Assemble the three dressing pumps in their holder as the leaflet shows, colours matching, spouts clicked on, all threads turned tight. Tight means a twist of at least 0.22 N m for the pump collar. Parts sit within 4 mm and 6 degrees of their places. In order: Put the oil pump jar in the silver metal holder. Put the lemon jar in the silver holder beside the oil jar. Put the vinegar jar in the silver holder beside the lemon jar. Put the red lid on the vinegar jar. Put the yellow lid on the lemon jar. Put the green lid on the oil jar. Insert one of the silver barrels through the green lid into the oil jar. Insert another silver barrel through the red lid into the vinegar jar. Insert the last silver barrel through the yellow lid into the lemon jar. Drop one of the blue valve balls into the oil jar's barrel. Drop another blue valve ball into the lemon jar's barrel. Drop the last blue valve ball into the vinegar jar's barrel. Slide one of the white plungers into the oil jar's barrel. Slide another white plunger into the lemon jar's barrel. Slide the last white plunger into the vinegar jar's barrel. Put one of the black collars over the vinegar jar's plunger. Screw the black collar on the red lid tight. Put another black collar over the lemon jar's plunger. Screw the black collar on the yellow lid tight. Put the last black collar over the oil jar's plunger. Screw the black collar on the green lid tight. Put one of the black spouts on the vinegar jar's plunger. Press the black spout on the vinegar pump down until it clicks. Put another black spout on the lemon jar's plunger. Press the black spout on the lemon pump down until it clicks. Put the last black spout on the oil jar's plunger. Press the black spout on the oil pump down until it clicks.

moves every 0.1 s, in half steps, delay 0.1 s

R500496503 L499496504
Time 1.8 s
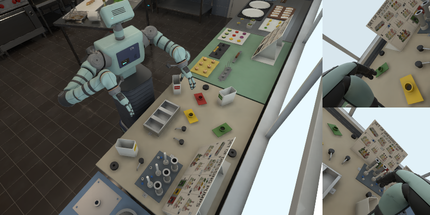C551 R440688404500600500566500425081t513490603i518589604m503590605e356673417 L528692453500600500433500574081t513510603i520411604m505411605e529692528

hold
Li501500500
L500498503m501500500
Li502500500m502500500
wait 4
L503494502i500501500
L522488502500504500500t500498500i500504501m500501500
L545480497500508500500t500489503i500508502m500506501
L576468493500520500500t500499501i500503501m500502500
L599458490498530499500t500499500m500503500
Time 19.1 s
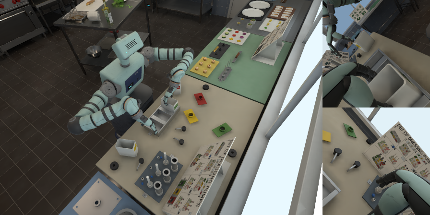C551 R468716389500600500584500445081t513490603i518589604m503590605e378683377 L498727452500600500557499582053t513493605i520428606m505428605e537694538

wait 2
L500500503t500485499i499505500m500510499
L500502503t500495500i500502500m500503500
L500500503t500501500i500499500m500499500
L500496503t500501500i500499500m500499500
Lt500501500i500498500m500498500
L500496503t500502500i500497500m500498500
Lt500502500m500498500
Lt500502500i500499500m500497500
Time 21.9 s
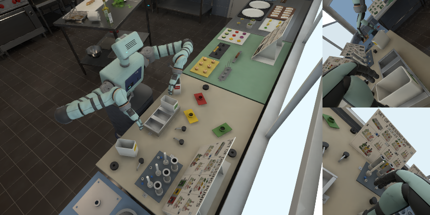C551 R446708393501600500554499416065t513503606i520580606m506581606e362669389 L509709465498599490531510594063t513498605i520423606m506422605e535684560

R443508460501580502500 L568472581484456505500
R455516444500574503500m500501499 L567470580484454502500
R464524432500564503500 L564468579483450500500
R471528434500550503500 L563464580482448499500
R476528445498534501500 L560462580480446497500
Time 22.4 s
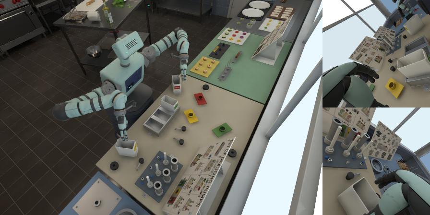C551 R436712380500600501498501400078t513494605i520585606m506584605e362669389 L527701485503596474490526596063t513498605i520423606m506422605e523680588

R483524458498520501500 L559460578478442494500
R490518470498510501500 L559458578480442490500
R494508485497506500500 L559458578482444489500e417468542
R496502495 L559458576483446488500e430478530
L559456576486450488500
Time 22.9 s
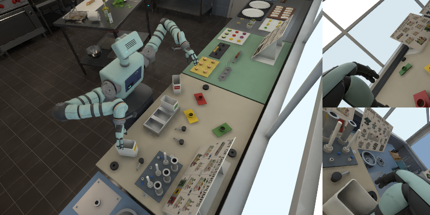C551 R433717372500600500483500401078t513494605i520585606m506584605e362669389 L546689508531588463444548567063t513498605i520423606m506422605e493667609

L558458571489456488500
L552462563493468490500
L544468555497476492500
L532476543498484494500
L522484529499492496500
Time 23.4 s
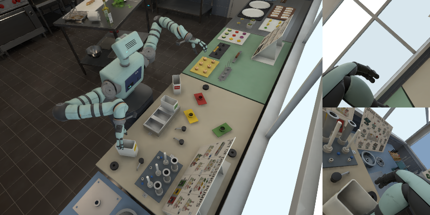C551 R433717372500600500483500401078t513494605i520585606m506584605e362669389 L560680524547582468432557546063t513498605i520423606m506422605e483664611

L511488514499496498500
L501494504
hold
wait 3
R497496502
R497494502 L497498500
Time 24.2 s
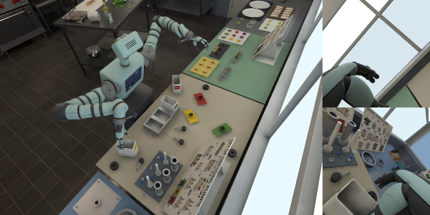C551 R433717372500600500483500401078t513494605i520585606m506584605e362669389 L561679526548582468431557545063t513498605i520423606m506422605e483664612

hold
hold
L498496501
hold
R497504500t500504500i500496500m500495500
R497516500
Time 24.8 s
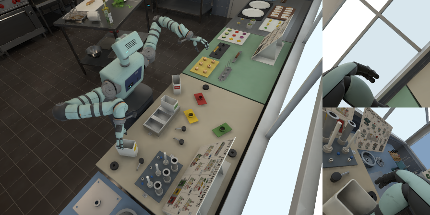C551 R433717372500600500483500401077t513494605i520584606m506584605e362669389 L561679526548582468431557545063t513498605i520423606m506422605e483664612

R497530500t500504500
R498540501t500501500i500501500
R498540501t500508501i500497500m500495500
R498532501t500501500i500501500m500499500
R498520501t500507500i500497500m500496500
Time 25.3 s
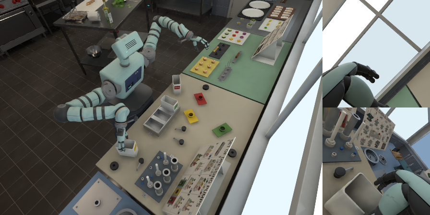C551 R433728371500600500483500401063t513502605i520580606m505577605e363671388 L561679526548582468431557545063t513498605i520423606m506422605e483664612

Rt500497499i500499499m500502500
hold
hold
R497498500t500502500i500497500m500497500
R497500500t500505500i500493500m500495500
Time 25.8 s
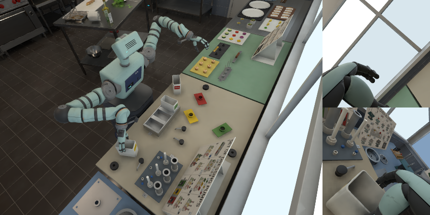C551 R433729371500600500483500401065t513500604i520578605m505578605e363671387 L561679526548582468431557545063t513498605i520423606m506422605e483664612

Rt500505500m500495500
R498500501t500505500i500494500m500495500
Rt500499500i500499500m500495500
Rt500499500m500495500
Rt500508500i500496500m500498500
Rt501518499i500492500m500495499
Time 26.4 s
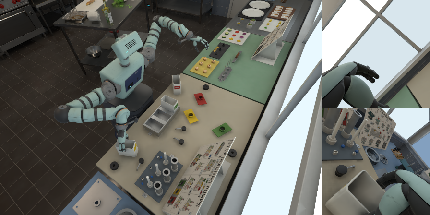C551 R433729371500600500483500401055t513503604i520572605m505571605e363671387 L561679526548582468431557545063t513498605i520423606m506422605e483664612

R497494502t501524498i500489500m500492499
R497474502500496500500
R502450506501488502500t501522497i499487499m500489498
R518430524503466500500
R536422545503442500500t502522497m499489498
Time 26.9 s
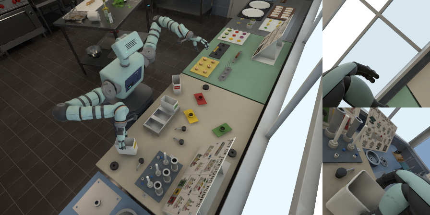C551 R434722373499600501491501400053t512506605i520571605m506572605e362669389 L561679526548582468431557545063t513498605i520423606m506422605e483664612

R552434566504426502500
R562454576504420502500
R565470576504418502500
R564480575502416503500
R558486571502416503500e549530466
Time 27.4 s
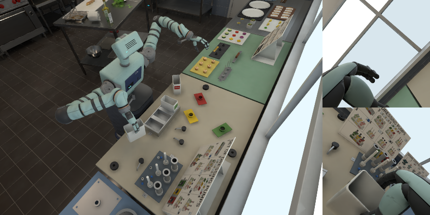C551 R451709393495600501565504425053t513506604i520571605m505571605e368674384 L561679526548582468431557545063t513498605i520423606m506422605e483664612

R553490568502418503500e552530469
R549492566502416503500
R547496562502416503500
R546498558501418502500
R546500558500418503500
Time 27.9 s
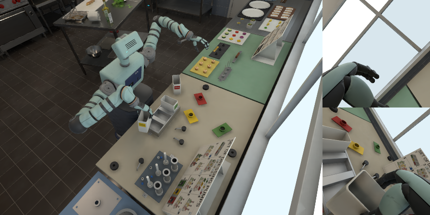C551 R465708410492600496599508494053t513506604i520571605m505571605e385684376 L561679526548582468431557545063t513498605i520423606m506422605e483664612

R546504558500416503500
R548506561500418503500e610560493
R548510564498422501500e616556505
R549514566496426501500e612546516
R546516561497442500500e598536524
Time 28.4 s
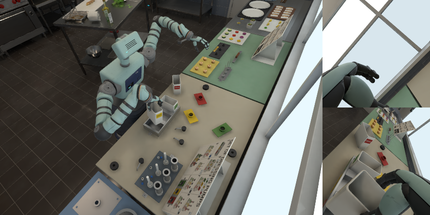C551 R479711427494599488575512565053t513506604i520571605m505571605e415698375 L561679526548582469431557545063t513498605i520423606m506422605e483664612

R538514554499458498500e579528526
R528512541499472498500
R518508527500484500500
R507502512
R500498503
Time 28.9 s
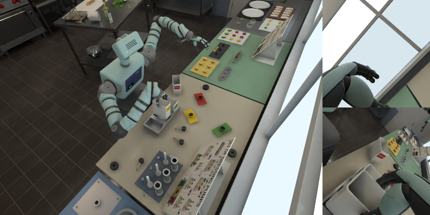C551 R487714436497599486557513581053t513506604i520571605m505571605e429702380 L561679526548582468431557545063t513498605i520423606m506422605e482664612

hold
hold
hold
hold
hold
R496496498
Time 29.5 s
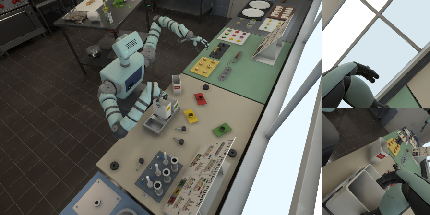C551 R487714437497599486557513581053t513506604i520571605m505571605e429703380 L561679526548582468431557545063t513498605i520423606m506422605e482664612

hold
R497498500
hold
hold
R499504498499500498500
